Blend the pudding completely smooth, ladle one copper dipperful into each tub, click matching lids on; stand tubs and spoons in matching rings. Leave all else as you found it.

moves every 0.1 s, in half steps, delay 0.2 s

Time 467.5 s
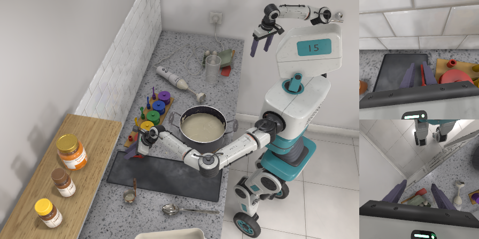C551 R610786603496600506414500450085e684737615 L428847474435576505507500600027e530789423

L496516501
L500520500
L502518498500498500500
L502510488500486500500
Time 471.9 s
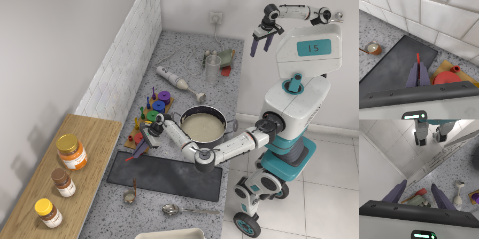C551 R610786603496600506414500450085e684737615 L441844471443578473448491585006e526789430

L499480506522470502500
L499478508522472504500
L499480508522472504500
L499482508522470502500
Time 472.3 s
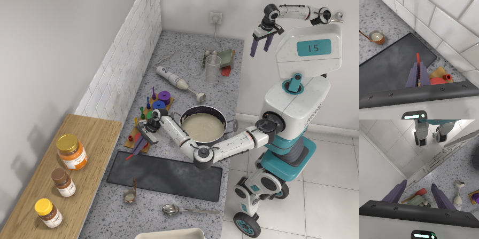C551 R610786603496600506414500450085e684737615 L441839472448582474431478569006e524789433

L499482508522470502500
L496482510522472502500
L494482511522472502500
L492484513524472504500
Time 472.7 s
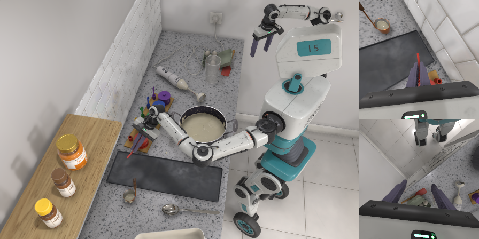C551 R610786603496600506414500450085e684737615 L440835474453585477418467547006e523788435

L492484513524472504500
L492486511524472502500
L492486513524472502500
L492488515522472504500
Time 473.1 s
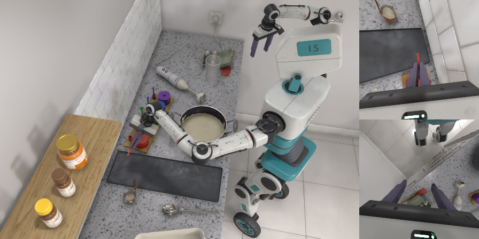C551 R610786603496600506414500450085e684737615 L439832477456588483411459521006e522788438

L490490515522472504500
L489492516524474504500
L489494518524474502500
L489496518524472502500
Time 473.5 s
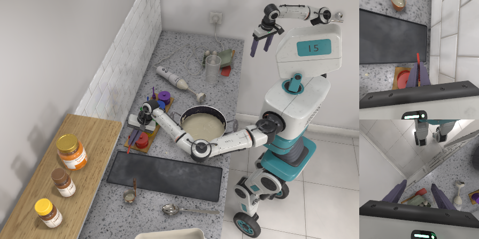C551 R610786603496600506414500450085e684737615 L436830480456589489410456495006e522788440

L489496518524472504500
L491496521524474504500
L491496521526474502500e497496504
L493498521526474502500
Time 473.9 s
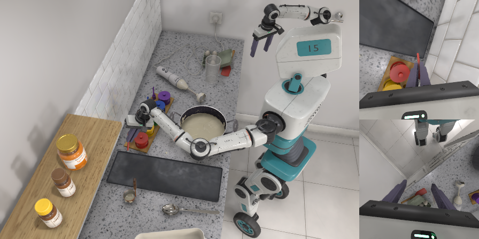C551 R610786603496600506414500450085e684737615 L434829484456590497415458469006e521788442

L494498521526474502500
L494500521524474502500
L494498521524474502500
L494498521526472502500
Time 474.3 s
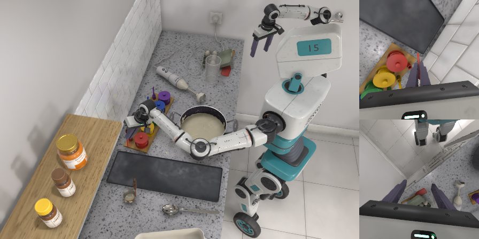C551 R610786603496600506414500450085e684737615 L433828489455589505424465445006e521788442

L497498520526472500500
L498496522524474500500
L498494522524474502500
L500494522526474502500
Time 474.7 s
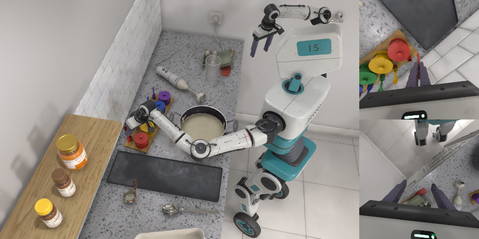C551 R610786603496600506414500450085e684737615 L432828494453587512438477425006e521790442

L501494520526474500500
L499496518524476500500
L499496516522478502500
L500496512516484501500
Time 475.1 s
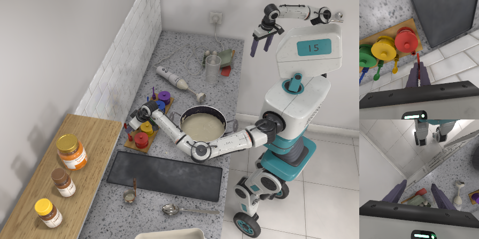C551 R610786603496600506414500450085e684737615 L432826498449584519455493411006e522791440

L501498508510490500500
L499498506506496501500
L500500502502498500500
hold
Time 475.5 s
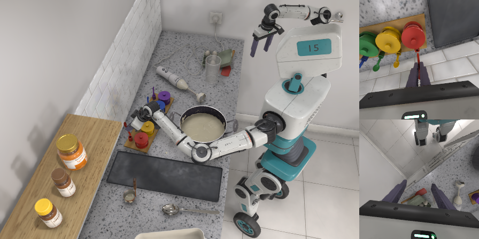C551 R610786603496600506414500450085e684737615 L432826500447582522463501407006e522792439

hold
L500510502
L500520502
L500524500
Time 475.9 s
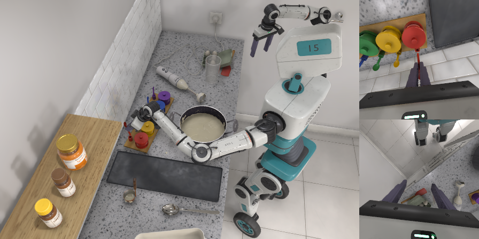C551 R610786603496600506414500450085e684737615 L432827500447582522463501407006e522793439

L500522500
L498518502
L498514502500500502500
L496510501501500504500
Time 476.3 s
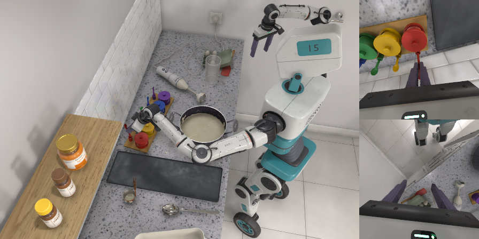C551 R610786603496600506414500450085e684737615 L432831501447582521463501407006e523794438

L498508500503500509500
L503508496508500515500
L509506495511500522500
L511512496508500524500
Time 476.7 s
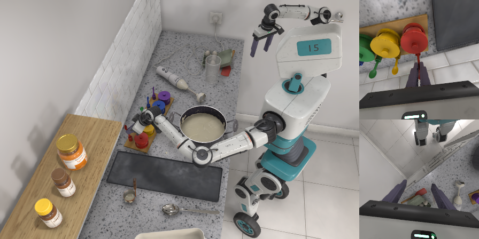C551 R610786603496600506414500450085e684737615 L432833501441577523464500407006e525795434

L509514497507500519500
L506510499504502511500
hold
hold
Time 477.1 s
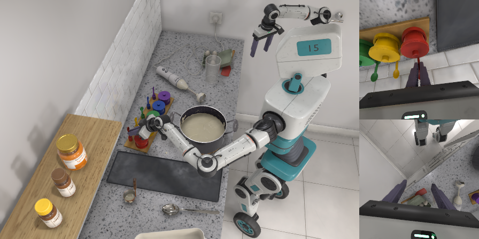C551 R610786603496600506414500450085e684737615 L433836500431567527463500407006e529796425

hold
L500510500502500502500
L502522500502500502519
L502518500
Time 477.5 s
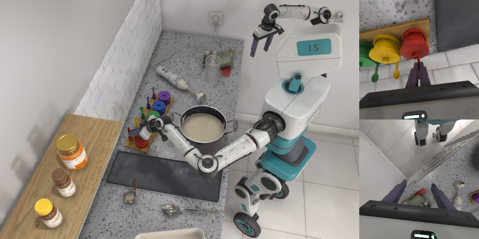C551 R610786603496600506414500450085e684737615 L434836500431566528463500407006e530796424

hold
hold
hold
hold
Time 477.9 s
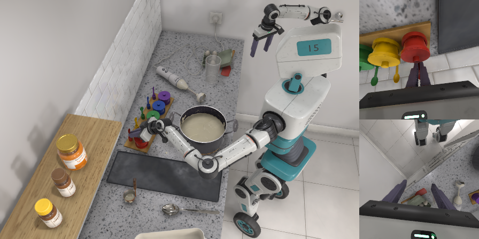C551 R610786603496600506414500450085e684737615 L434839500430566528463500407025e530796424

L500498498
L507490497
L515476494
L530454491
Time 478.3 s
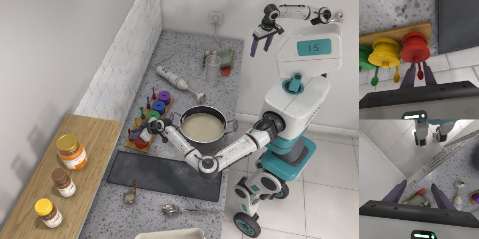C551 R610786603496600506414500450085e684737615 L434838500430566528463500407025e530796424

L544434491500500498535
L553418498
L554412505
L551414510e498476498
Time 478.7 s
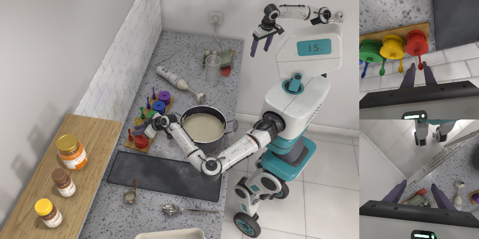C551 R610786603496600506414500450085e684737615 L443824498431566528463501407038e533791419

L545422511
L531444509
L519468507
L508486503
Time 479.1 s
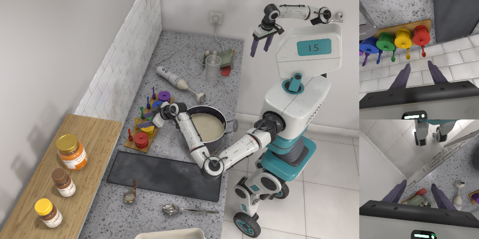C551 R610786603496600506414500450085e684737615 L453808500431566528463501407060e533787418

L502496502
hold
hold
L500500500
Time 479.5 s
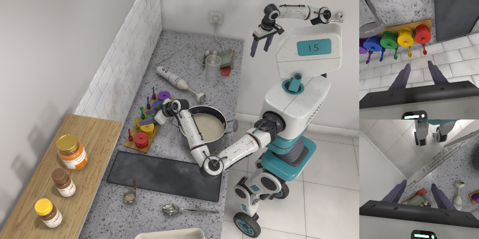C551 R610786603496600506414500450085e684737615 L454806501431567528463501407060e532787419

hold
hold
hold
hold
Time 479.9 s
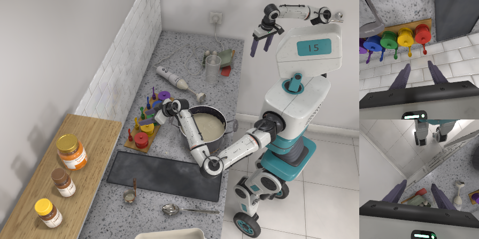C551 R610786603496600506414500450085e684737615 L454806501431567528463501407060e532787419

hold
hold
hold
hold
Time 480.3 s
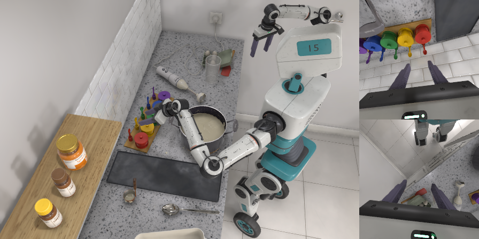C551 R610786603496600506414500450085e684737615 L454806501431567528463501407060e532787419

hold
hold
hold
hold
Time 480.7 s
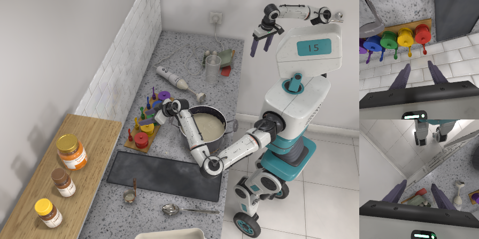C551 R610786603496600506414500450085e684737615 L454806501431567528463501407060e532787419

done
